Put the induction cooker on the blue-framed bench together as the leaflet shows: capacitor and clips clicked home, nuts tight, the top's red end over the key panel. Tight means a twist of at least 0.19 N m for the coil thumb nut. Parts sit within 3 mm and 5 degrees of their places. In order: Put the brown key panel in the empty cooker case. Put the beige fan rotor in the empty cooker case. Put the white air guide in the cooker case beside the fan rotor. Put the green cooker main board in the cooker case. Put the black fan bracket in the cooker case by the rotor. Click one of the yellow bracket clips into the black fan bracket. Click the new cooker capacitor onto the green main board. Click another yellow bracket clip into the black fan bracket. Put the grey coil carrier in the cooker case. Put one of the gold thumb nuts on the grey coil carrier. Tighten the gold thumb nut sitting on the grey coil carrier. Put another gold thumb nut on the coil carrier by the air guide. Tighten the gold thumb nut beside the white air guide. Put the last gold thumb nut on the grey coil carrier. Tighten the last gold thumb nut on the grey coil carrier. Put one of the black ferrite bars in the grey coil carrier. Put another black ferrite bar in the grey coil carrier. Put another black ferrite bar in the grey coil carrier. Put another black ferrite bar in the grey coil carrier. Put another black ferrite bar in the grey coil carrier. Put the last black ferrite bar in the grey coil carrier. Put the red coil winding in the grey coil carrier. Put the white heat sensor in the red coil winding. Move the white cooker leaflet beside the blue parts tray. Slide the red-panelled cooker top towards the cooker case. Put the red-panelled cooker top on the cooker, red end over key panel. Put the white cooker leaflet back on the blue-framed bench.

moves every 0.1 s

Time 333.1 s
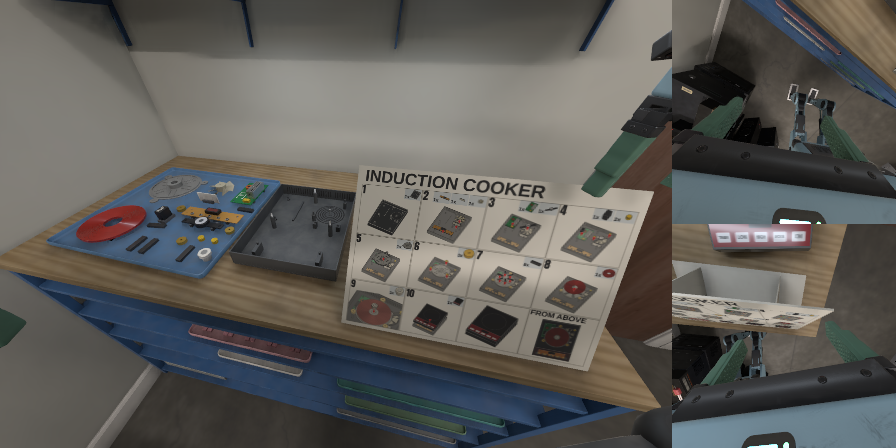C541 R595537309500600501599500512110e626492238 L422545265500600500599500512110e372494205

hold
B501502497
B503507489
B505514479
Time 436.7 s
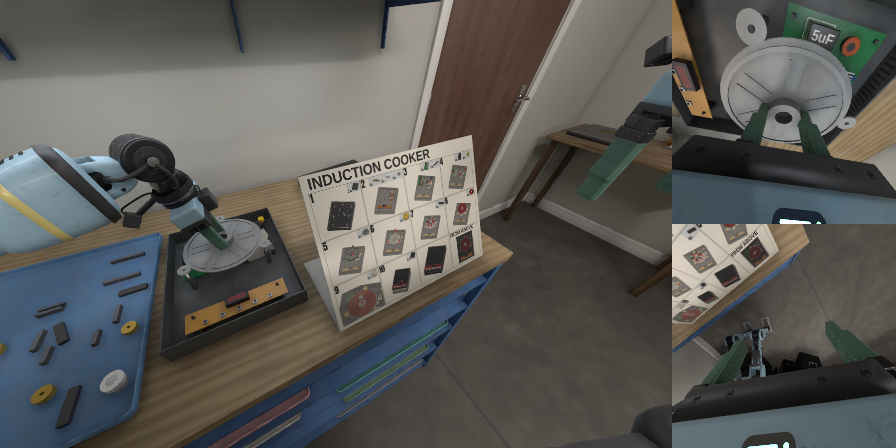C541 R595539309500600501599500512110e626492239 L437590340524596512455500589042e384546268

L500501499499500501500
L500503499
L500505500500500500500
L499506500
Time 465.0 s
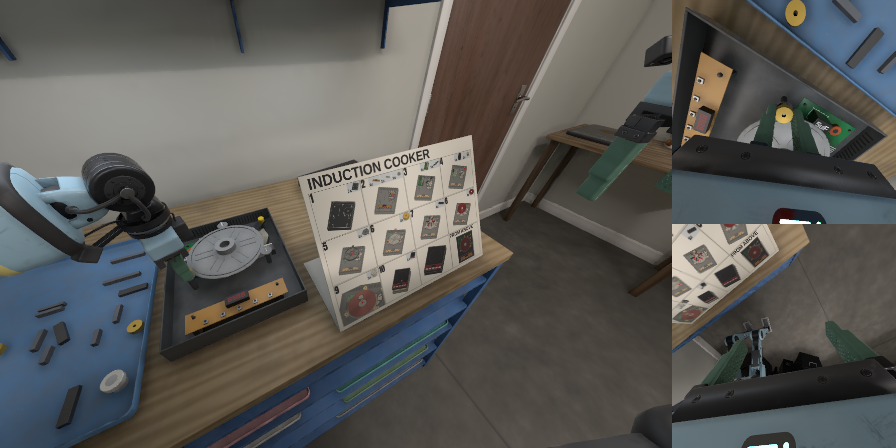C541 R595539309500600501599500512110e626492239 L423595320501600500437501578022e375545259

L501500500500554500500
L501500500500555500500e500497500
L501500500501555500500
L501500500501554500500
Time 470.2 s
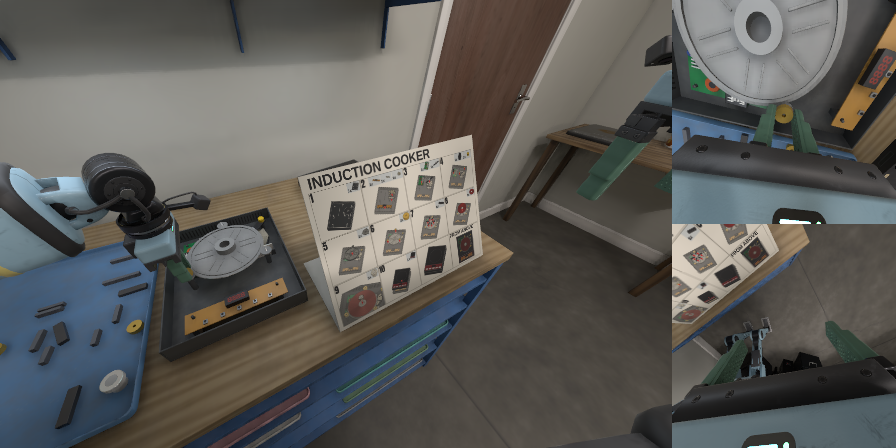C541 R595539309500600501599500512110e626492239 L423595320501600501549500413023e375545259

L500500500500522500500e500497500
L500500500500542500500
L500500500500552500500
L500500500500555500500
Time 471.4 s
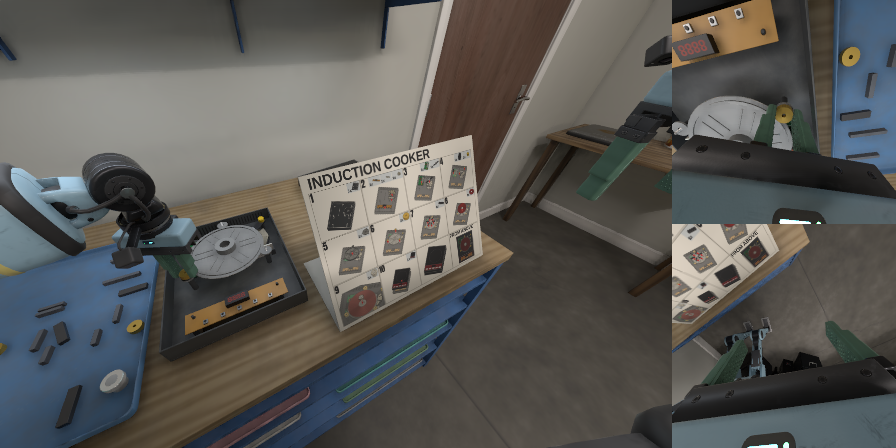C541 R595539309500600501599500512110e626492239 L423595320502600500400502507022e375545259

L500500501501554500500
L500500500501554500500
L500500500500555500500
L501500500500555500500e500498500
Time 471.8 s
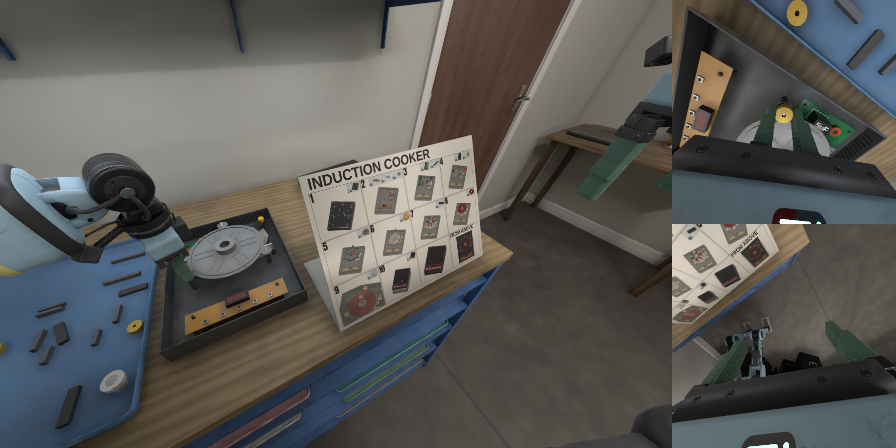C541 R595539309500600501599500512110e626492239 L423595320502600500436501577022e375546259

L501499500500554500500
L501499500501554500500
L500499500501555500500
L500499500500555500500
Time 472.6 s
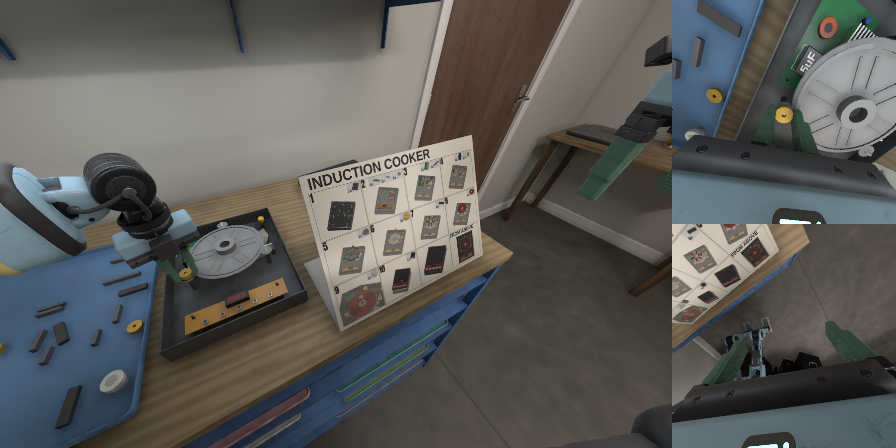C541 R595539309500600501599500512110e627492239 L423595320501600500580499560022e375546259

L500499500501555500500
L500499500500554501500e500497500
L500499500500554501500
L500499500500551500500
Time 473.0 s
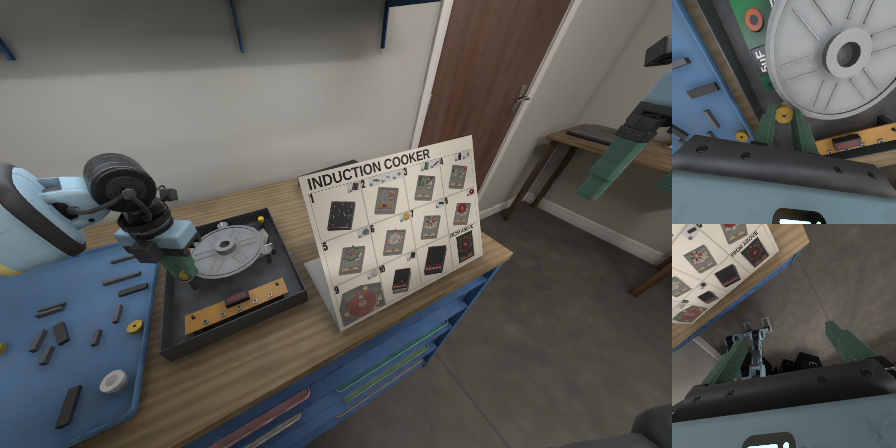C541 R595539309500600501599500512110e626492239 L423595320501600501598499482022e375545259

L500499500500532500500
hold
hold
hold
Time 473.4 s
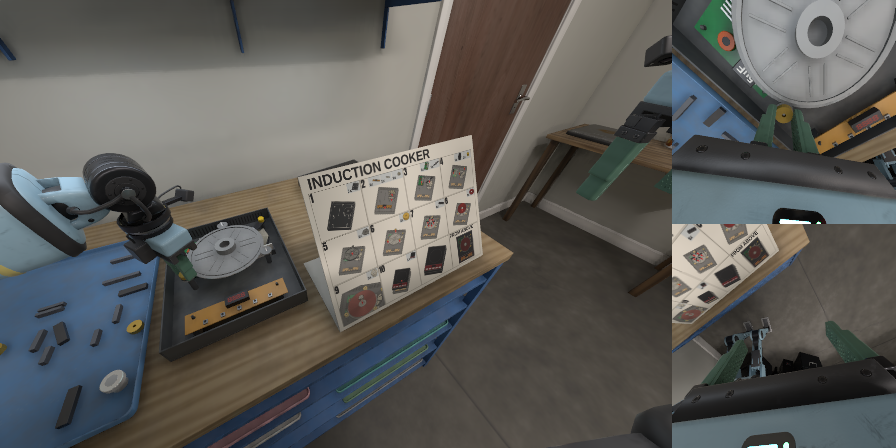C541 R595539309500600501599500512110e626492239 L423595320501600501590499456022e375546259

L500500500500478500510
L500500500500455500500
L500500500500446500500e500498500
L500500500500446500500
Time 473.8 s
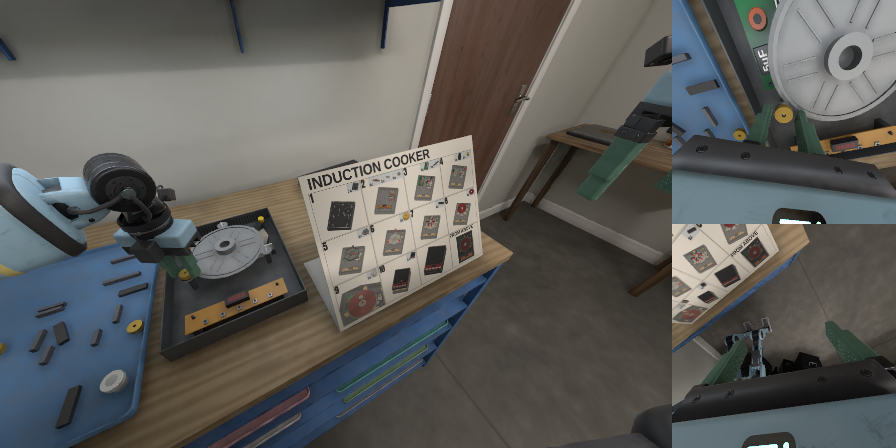C541 R595539309500600501599500512110e626492239 L423595320501600501600499507032e375546259

L500500500500446500500
L500501500500446500500
L500500500500446500500e500498500
L500500500500446500500
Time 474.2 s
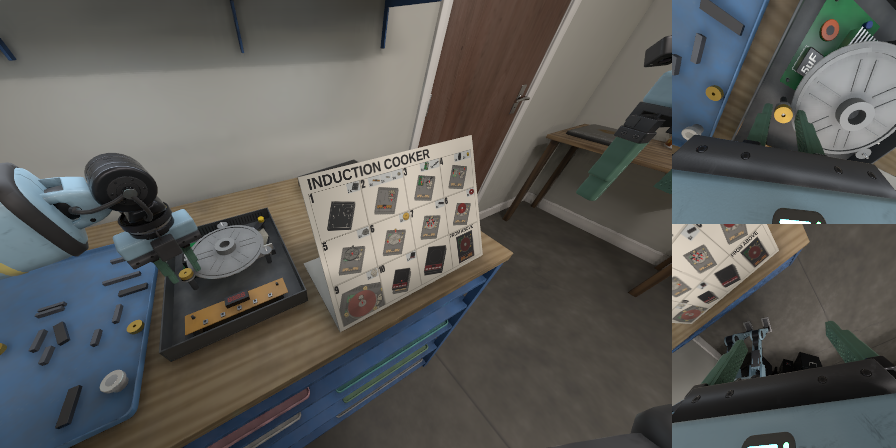C541 R595539309500600501599500512110e626492239 L423595320500600500564499577032e375545259

L500500500500446499500
L500501499500446499500
L500500500500446500500e499498499
L500500500500445500500
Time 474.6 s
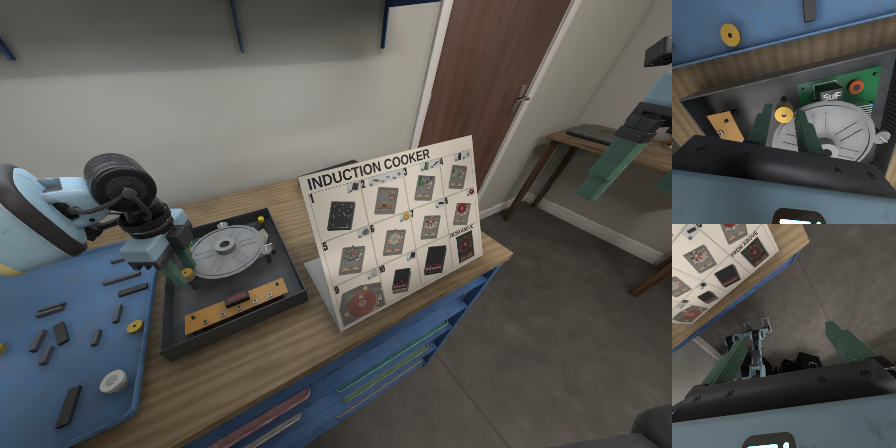C541 R595539309500600501599500512110e627492239 L423595320501600500489500599032e375545259

L500499500500445500500
L500500499500446500500
L500500500500446500500
L500500500500446500500e500498500
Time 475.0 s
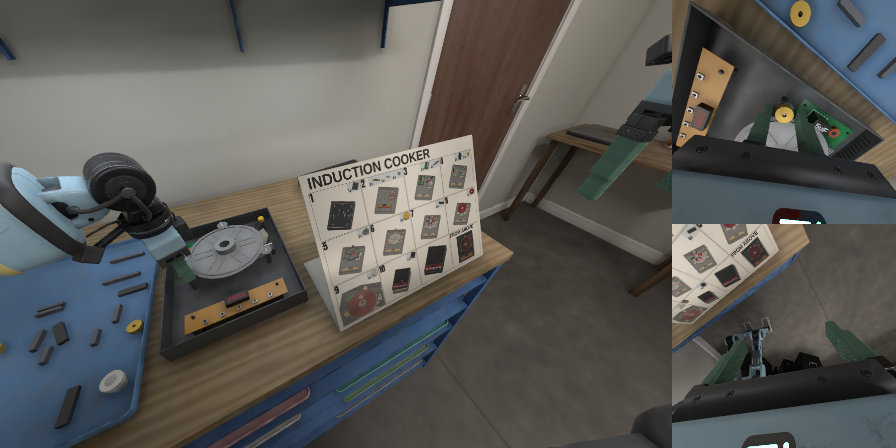C541 R595539309500600501599500512110e626492239 L423595320501600500420501560032e375546259

L500500500500446500500
L500500500500446500500
L500501500500446500500
L500500500500446500500e500498500
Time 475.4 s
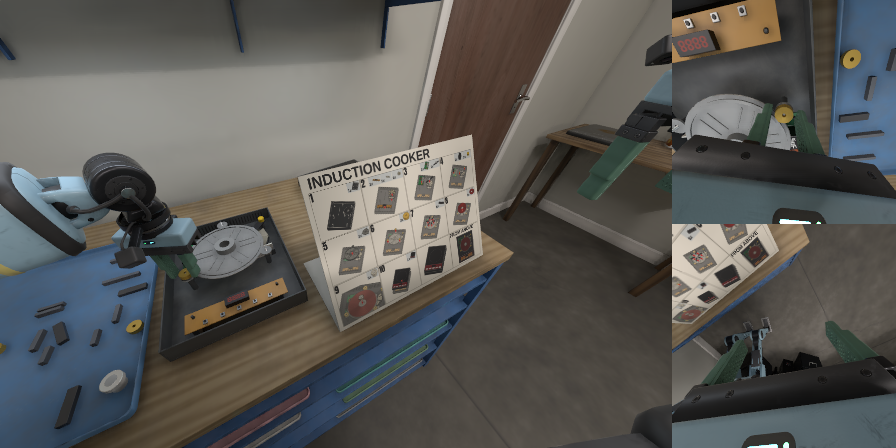C541 R595539309500600501599500512110e626492239 L423595320501600500401501483032e375546259

L500500500500446500500
L500499500500446500500
L500500500500445499500
L500500501500445500500e500498500
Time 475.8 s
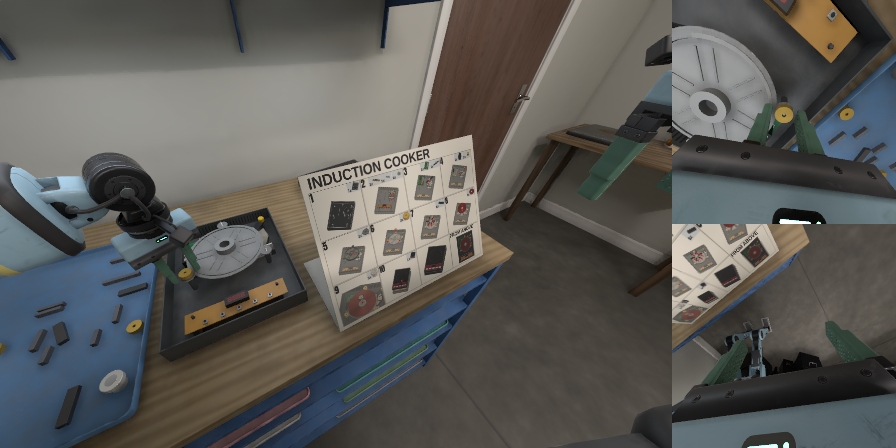C541 R595539309500600501599500512110e626492239 L423595320502600501444501417032e375546259

L500500500500446500500
L501500500500446500500
L500501500500446500500
L500500500500449500500
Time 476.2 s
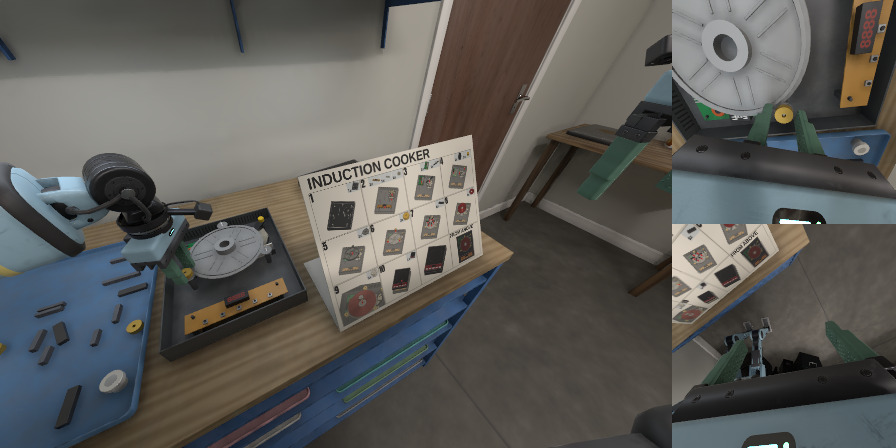C541 R595539309500600501599500512110e626492239 L423595320501600501522501402032e375545259

L500500500500468500500e500497500
hold
hold
L500500500500500500468
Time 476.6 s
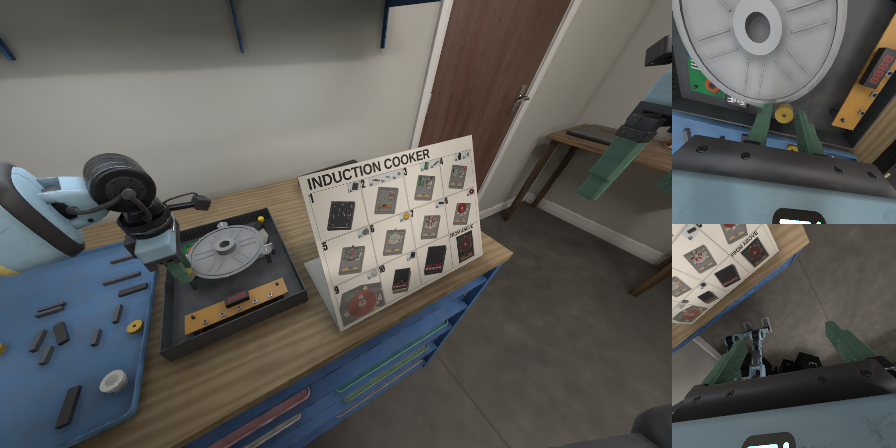C541 R595539309500600501599500512110e626492239 L423595320501600501548500413032e375545259

hold
hold
hold
L500500500500504500500
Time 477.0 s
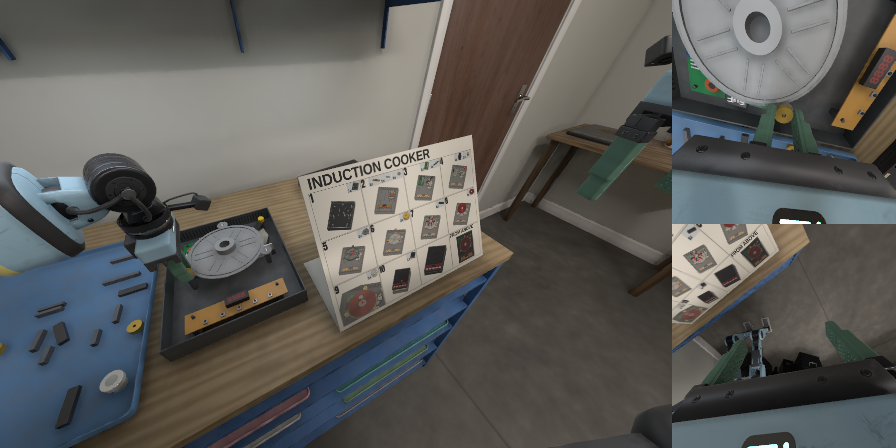C541 R595539309500600501599500512110e626492239 L423595320501600501549500413023e375545259

L500500500500523500500
L500500500500543500500
L500500500500552500500
L500500500500554500500
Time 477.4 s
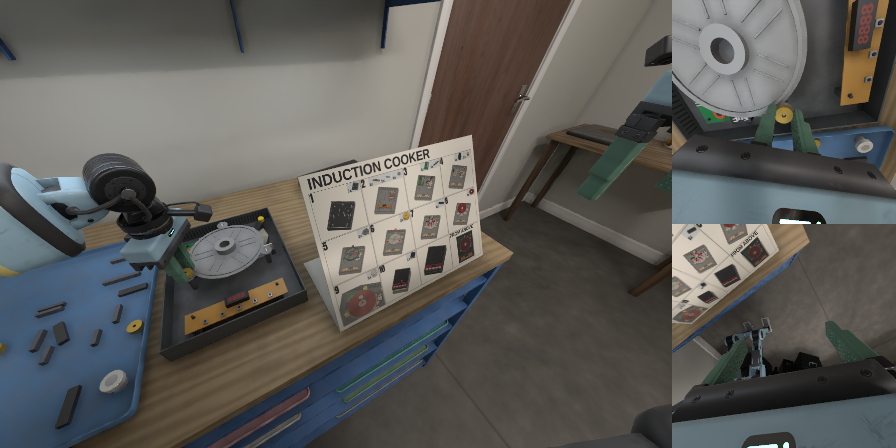C541 R595539309500600501599500512110e626492239 L423595320501600501498501400022e375545259

L500500500500554500500
L500500500500554500500e500497500
L500500500500554500500
L500500501500554500500
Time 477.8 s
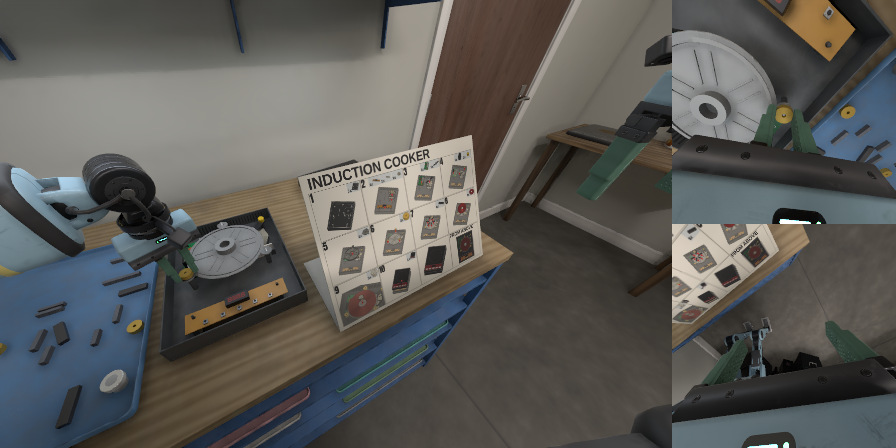C541 R595539309500600501599500512110e626492239 L423595320502600500426502433022e375545259

L500500501500555500500
L500500501500555500500
L500500501501554500500
L500500501501554500500e500497500
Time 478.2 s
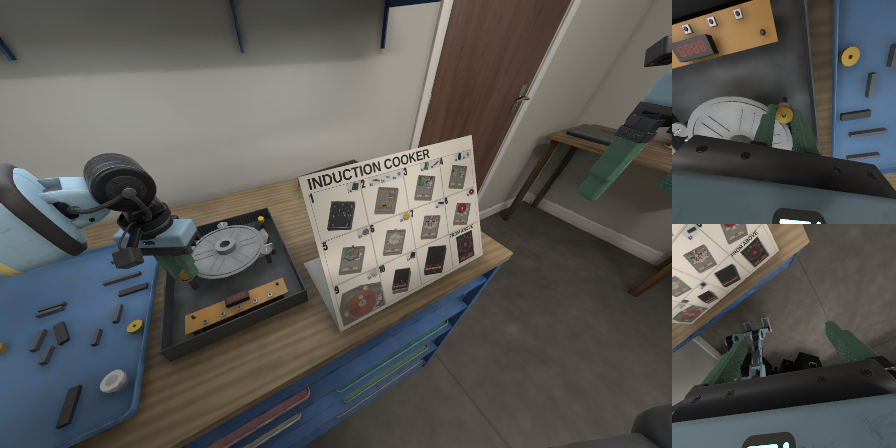C541 R595539309500600501599500512110e626492239 L423595320502600500400502507022e375546259

L500499501501555500500
L500499501500555500500
L501499501500554500500
L501499501501554500500
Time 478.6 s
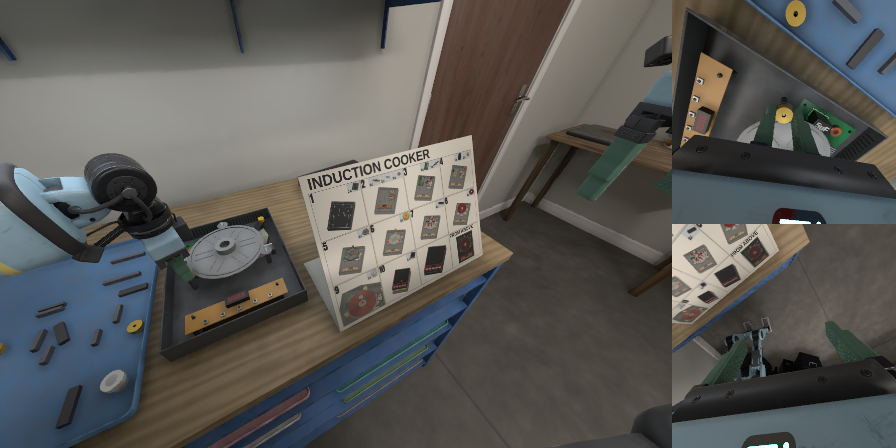C541 R595539309500600501599500512110e626492239 L423596320501600500437501578022e375546259

L501499501501555500500
L501499500501555500500
L501499500500554500500e500497500
L501499500500554500500
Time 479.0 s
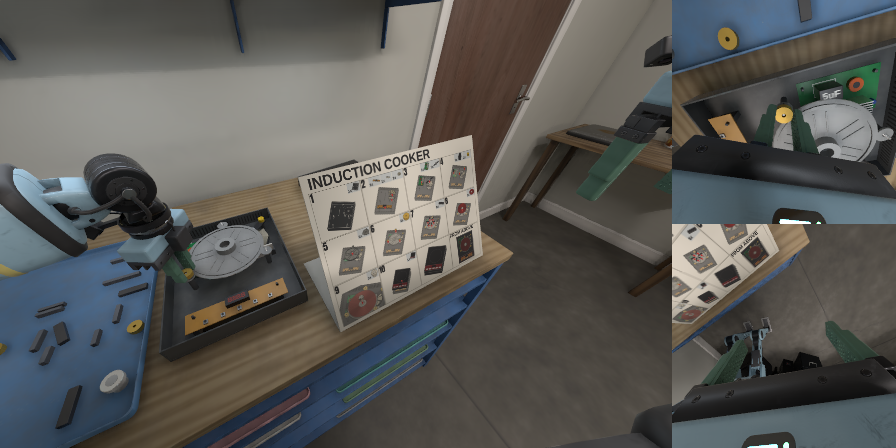C541 R595539309500600501599500512110e627492239 L423596320501600500513500599022e375546259

L501499500500555500500
L501499500500554500500
L501499500500554500500
L501499500500555500500e500498500
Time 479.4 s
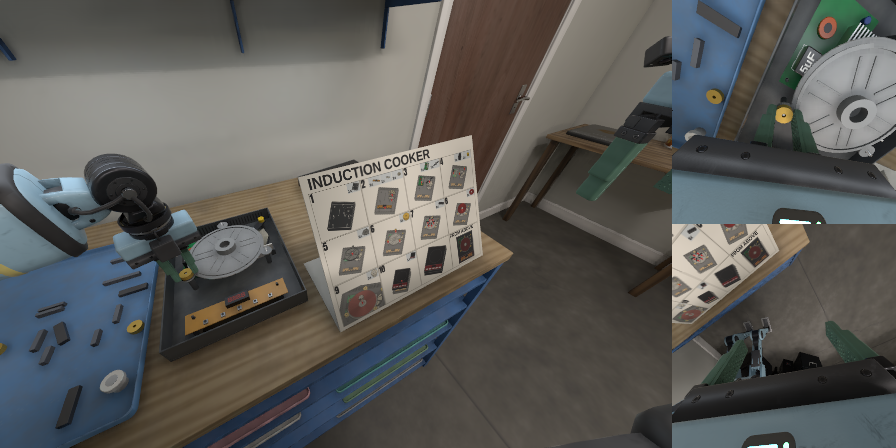C541 R595539309500600501599500512110e627492239 L423596320501600501581499559022e375546259

L501499500500555500500
L500499500500552500500
L500500500500498500500
hold
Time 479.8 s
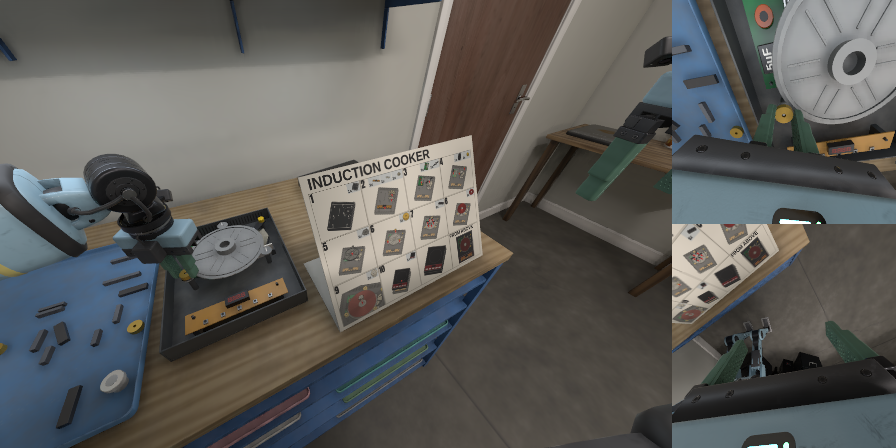C541 R595539309500600501599500512110e627492239 L423596320501600501599499515023e375546259

hold
hold
hold
L500500500500499500510
L500500500500499500509
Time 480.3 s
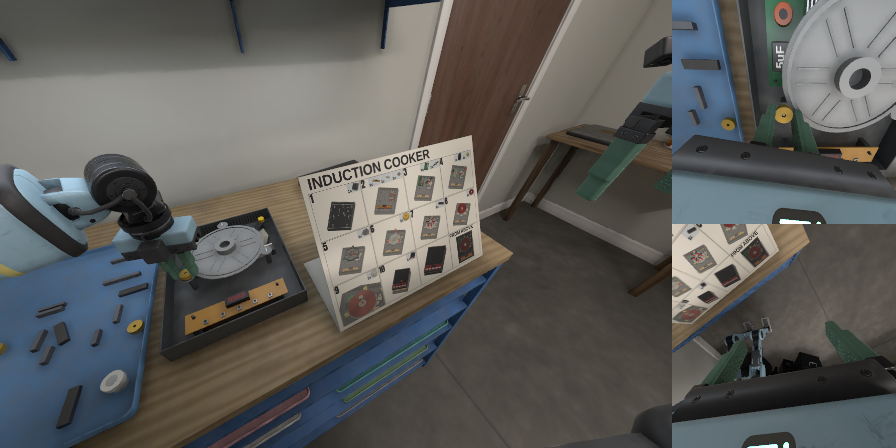C541 R595539309500600501599500512110e627492239 L423596320501600501597499524029e375546259

hold
L499491498500499500500
L497478496500498500500
L496478495500493500500
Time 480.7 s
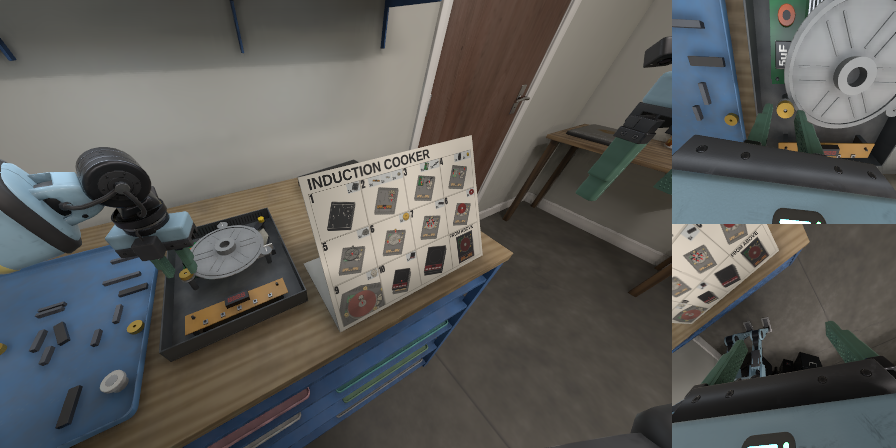C541 R595539309500600501599500512110e627492239 L422591319501600501597499526031e374544258

L496488494500486500500
L496497494500482500500
L495499494500481500500e495496493
L494500493499481500500
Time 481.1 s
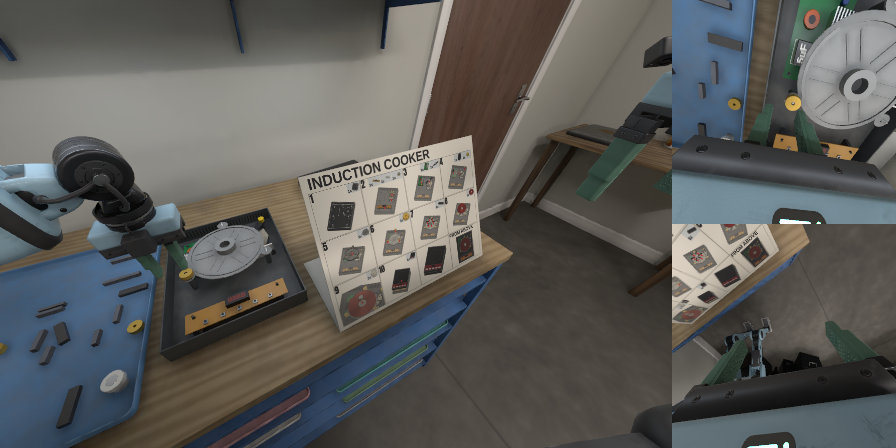C541 R595539309500600501599500512110e627492239 L420589317501600501588499548031e373543256

L493500492500481500500
L493502491500481500500
L493501492500481500500
L494501492500481500500
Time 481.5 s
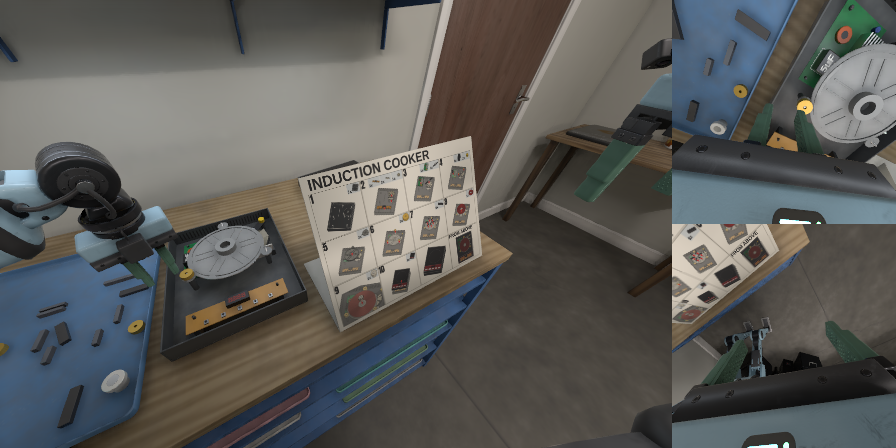C541 R595540309500600501599500512110e627492239 L418589313500600501570499571031e370543253

L494501492500481500500
L493501491500481500500
L493501491500481500500
L493501492500481500500
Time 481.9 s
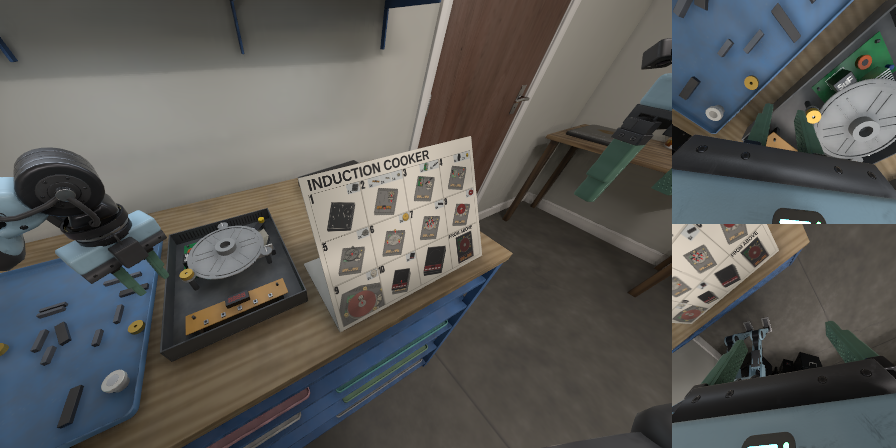C541 R595540309500600501599500512110e627492239 L415589310500600501547499588031e367544249

L493502492499481500500
L493502491499481499500
L493501491500481500500e494496489
L494501491500481500500
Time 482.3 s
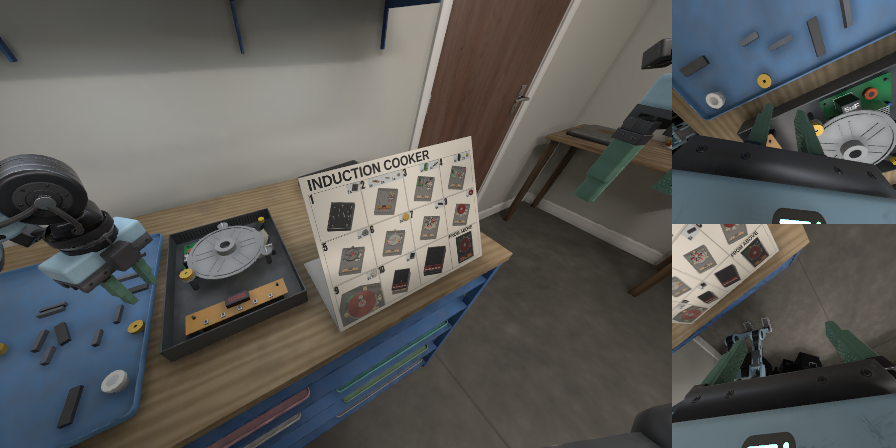C541 R595540309500600501599500512110e627492239 L412590306501600500520500598031e365544244

L494501492500481500500
L493501492500481500500
L493501492500481500500
L494501492500481500500
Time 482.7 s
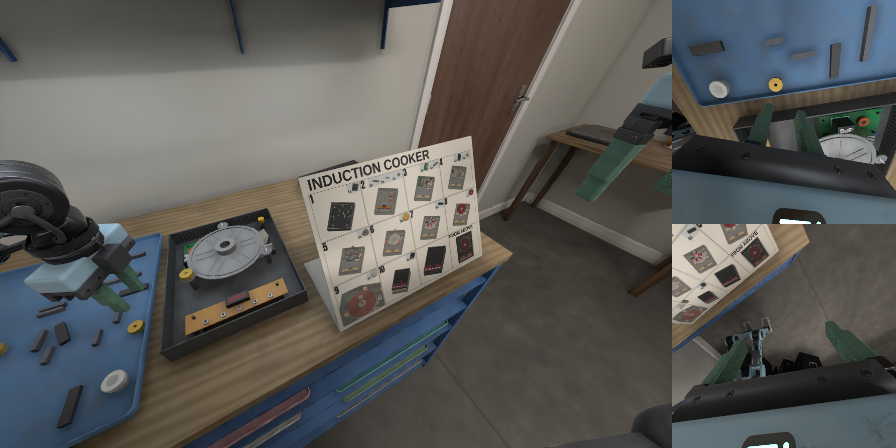C541 R595540309500600501599500512110e627492239 L409590302501600500491500600031e363544240

L495502492500481500500
L495502493500481500500
L495503495499482500500
L496510495499487500500
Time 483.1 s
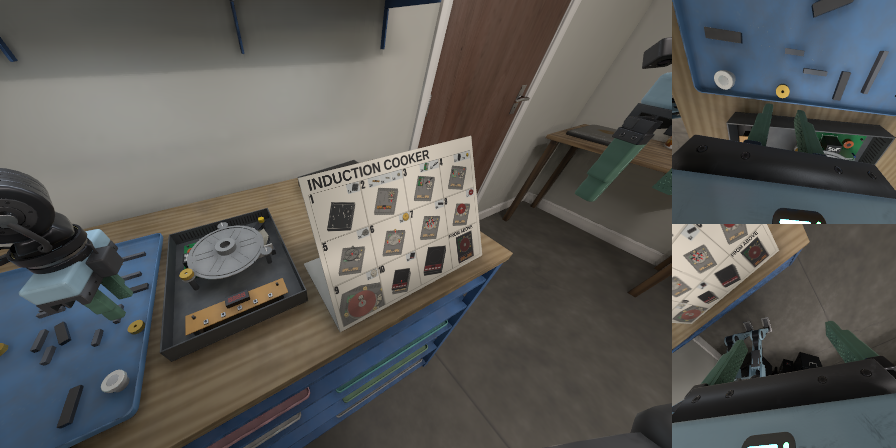C541 R595540309500600501599500512110e627492239 L407591299501600500463501593031e362544237

L496520495500494500500
L497518496
hold
L500501500
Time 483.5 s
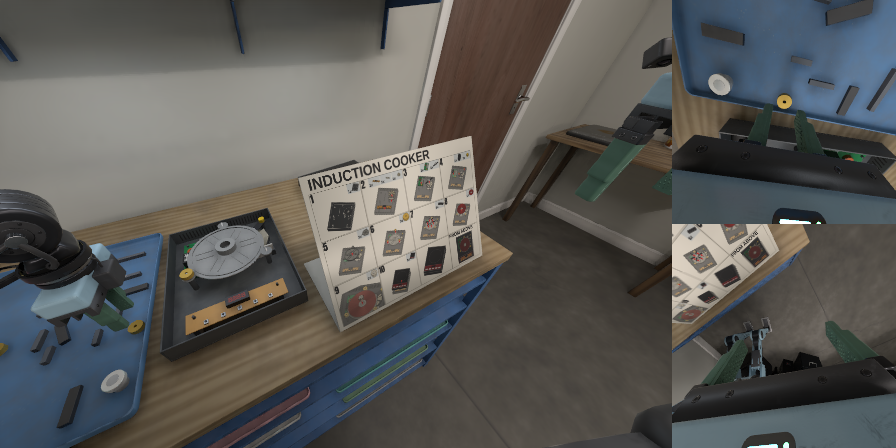C541 R595540309500600501599500512110e627492239 L405597298501600500458501591031e361546235

hold
hold
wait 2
L500501500
hold
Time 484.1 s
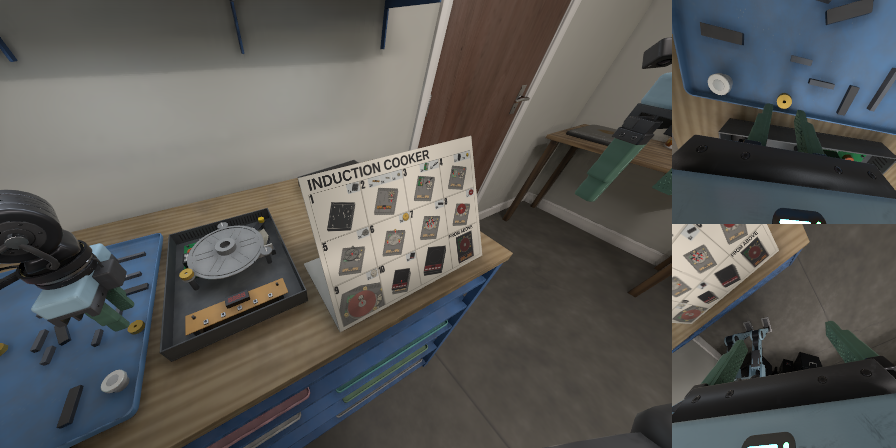C541 R595540309500600501599500512110e627492239 L405598298501600500458501591031e361546235

hold
hold
L499513500
L499526499
L499526499
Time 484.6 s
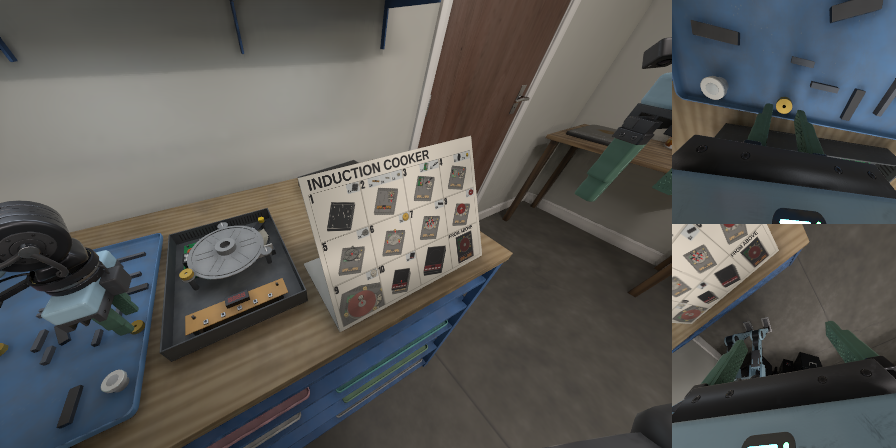C541 R595540309500600501599500512110e626492239 L405603298501600499458501591031e361548235

L500518499
L500510500
hold
L500500500
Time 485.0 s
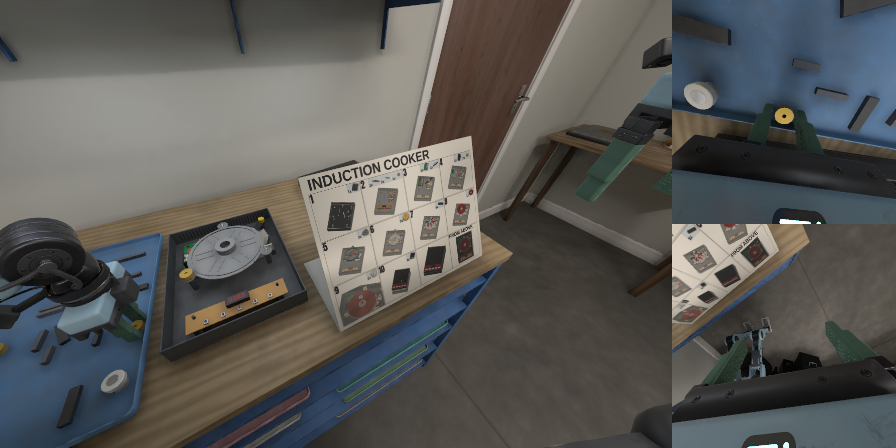C541 R595540309500600501599500512110e627492239 L405608298501600500458501591031e361550235

L500500500500500500469
hold
hold
hold
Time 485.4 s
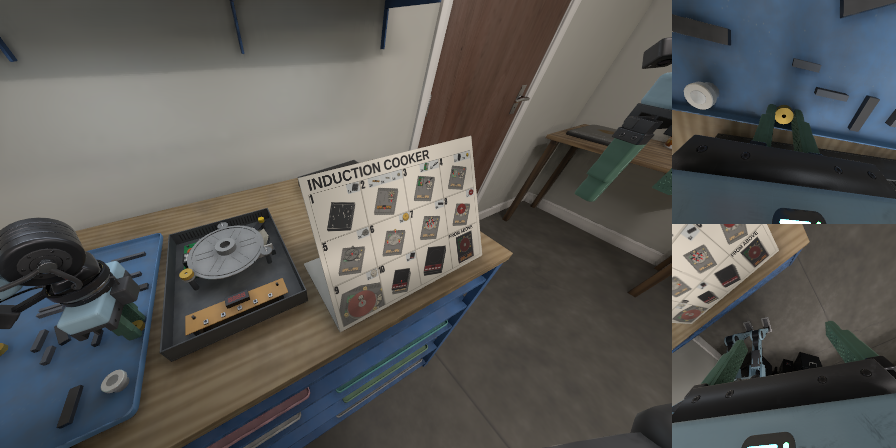C541 R595540309500600501599500512110e627492239 L405608298501600500458501591023e361550234

hold
hold
L500485500e500492501
L501470501500499500500e499487500
L505460504500498500500
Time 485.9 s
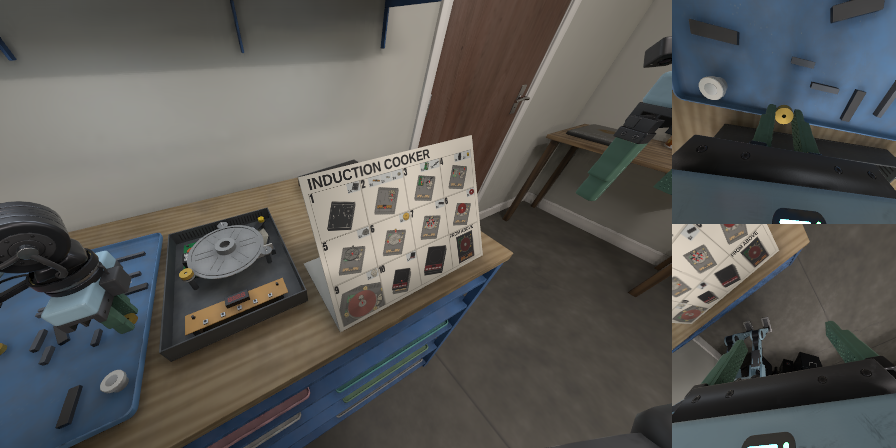C541 R595539309500600501599500512110e626492239 L405600298501600500457501590023e361546234

L512460508500496500500
L525474519500490500500
L537491528500484500500
L543499533500481500500
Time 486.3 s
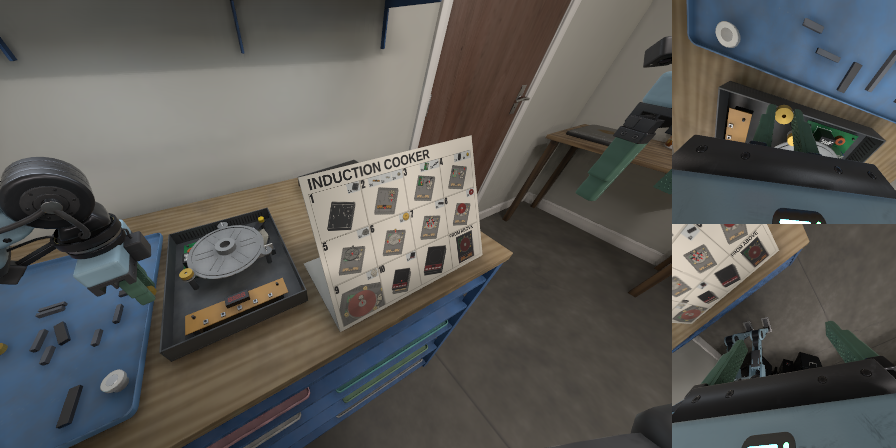C541 R595539309500600501599500512110e626492239 L417591307501600500442501582023e366544246

L544501534500481500500e529496544
L544501534500481500500
L544500534501481500500
L544502533501481500500
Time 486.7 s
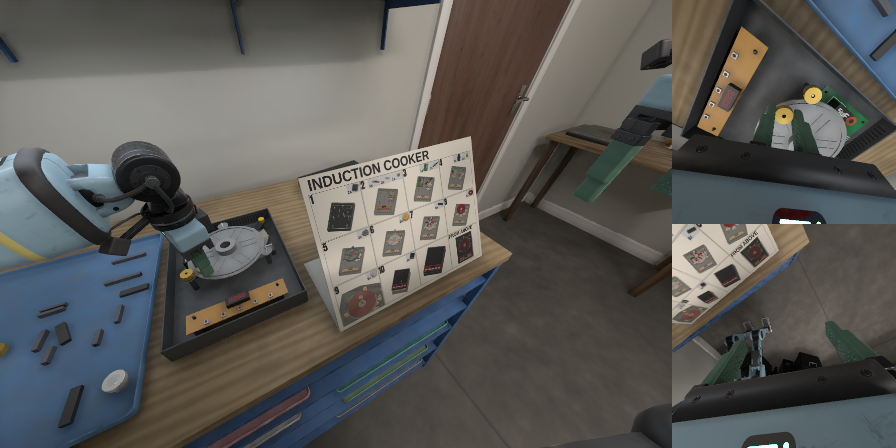C541 R595540309500600501599500512110e627492239 L437591321501600499421501562023e380543265

L544501533501481500500
L543501532501481500500
L541500531501482500500
L535500527501485500500
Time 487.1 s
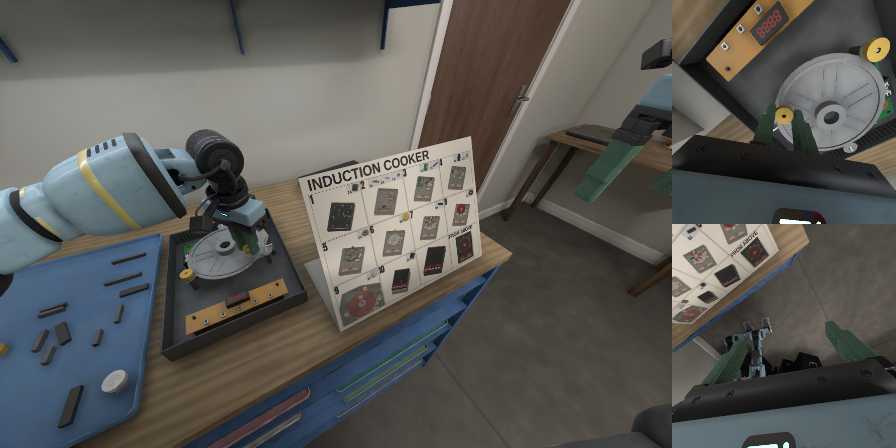C541 R595540309500600501599500512110e626492239 L455592335501600499407501538023e399543279

L527500521501489500500
L514500511501494500500
hold
L499500500
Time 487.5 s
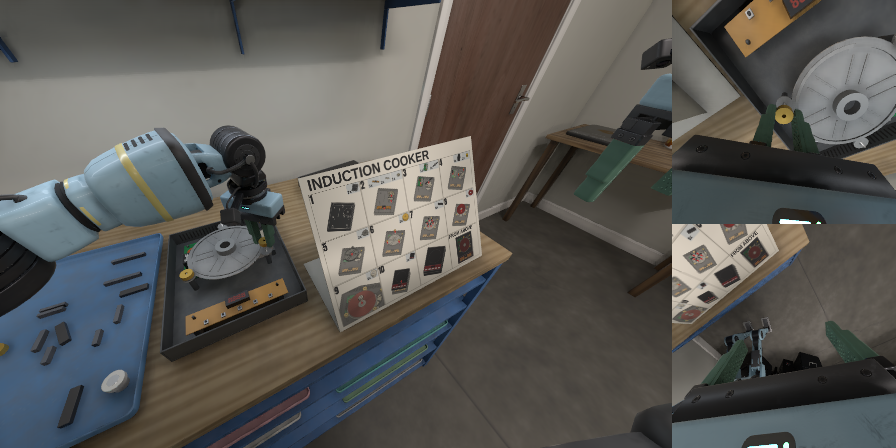C541 R595540309500600501599500512110e627492239 L460592339501600500405501530023e407543283

hold
hold
L500501500
L499502499
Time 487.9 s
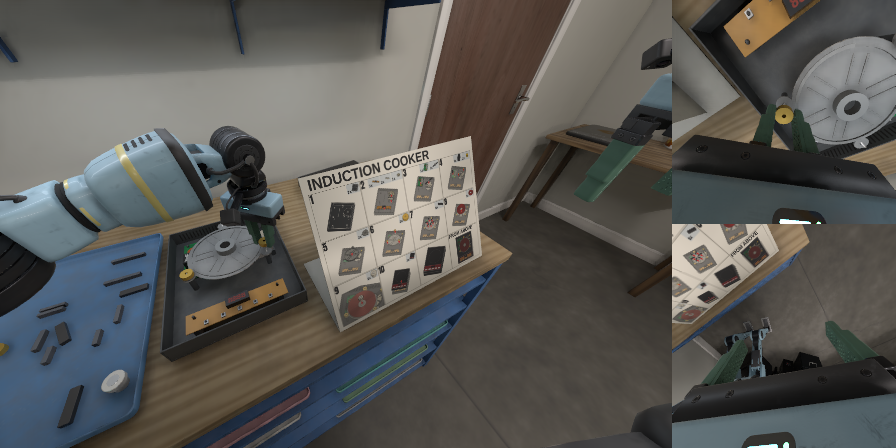C541 R595540309500600501599500512110e626492239 L460592339501600500405501531023e407543283

L499504499
L499505499
L500506500
L500506500
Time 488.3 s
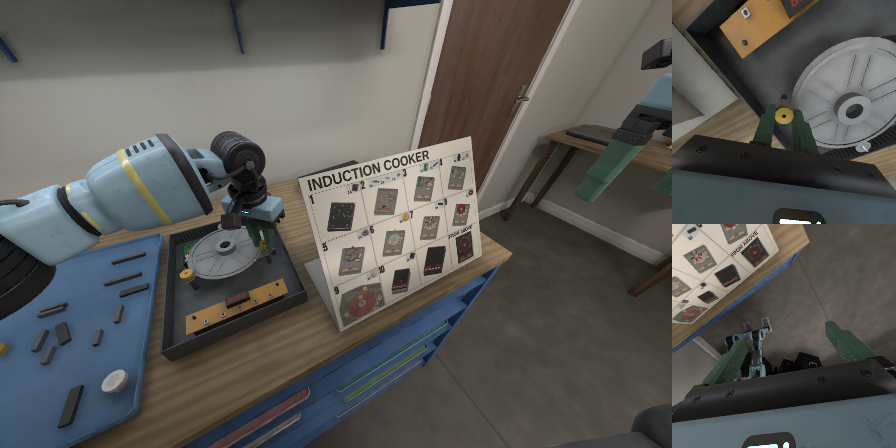C541 R595540309500600501599500512110e627492239 L460594339501600500405501531023e407544283

L500506500
L500506500
L500506500
L500506500
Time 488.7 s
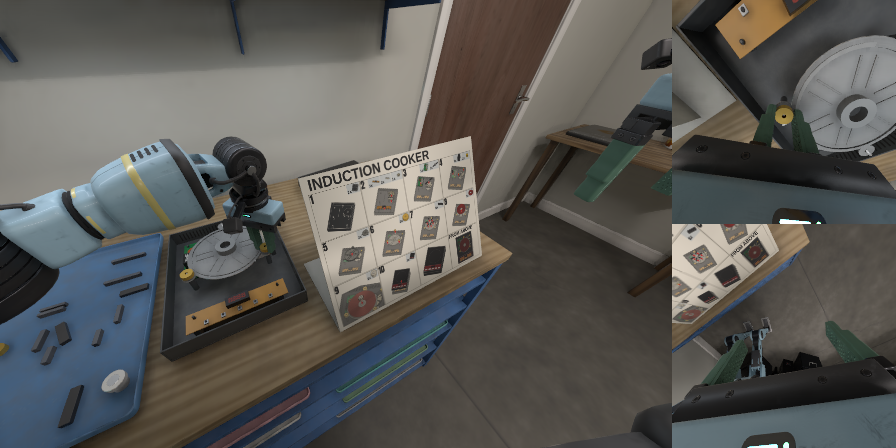C541 R595540309500600501599500512110e627492239 L460596339501600501405501531023e407545283

L500507500
L500500500
hold
hold
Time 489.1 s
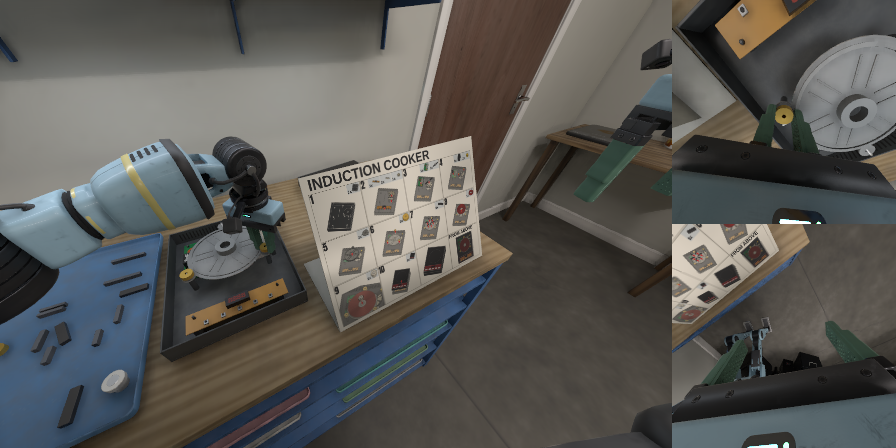C541 R595540309500600501599500512110e627492239 L460596339501600500405501531023e407545283

hold
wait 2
L500500500500520500500
L500500500500541500500
L500500500500549500500
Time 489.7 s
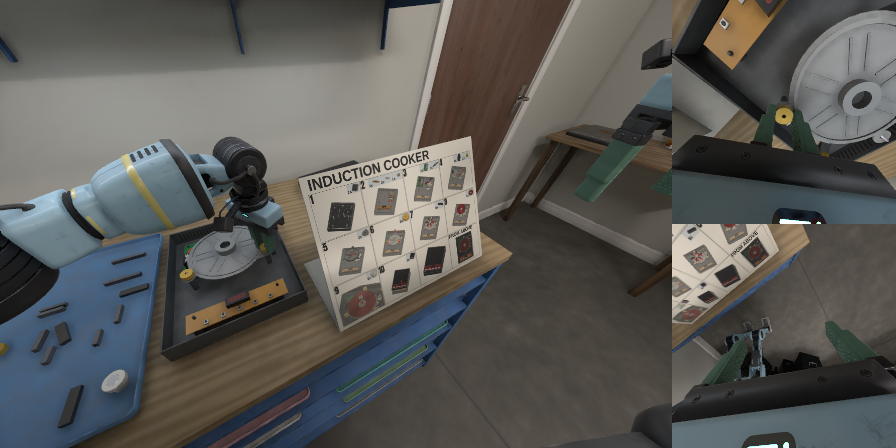C541 R595540309500600501599500512110e627492239 L460596339501600500418501558022e407545283

L500500500500550500500
L500500500500550500500
L500500500500550500500
L500500500500550500500
